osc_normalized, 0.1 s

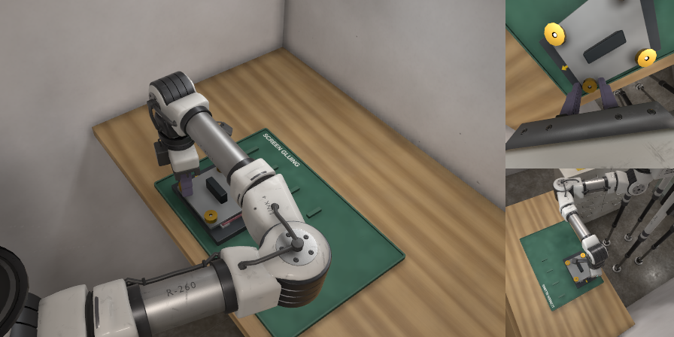R 558 324 55, 0 1 -100, -10 -100 -1, 32. Base. Camera 399 -345 819, 29 62 -73, 91 -41 1

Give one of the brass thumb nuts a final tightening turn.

[0.016, 0.002, 0.051, 0.001, -0.001, 0.021, 0.41, 0.000, 0.000, 0.000]
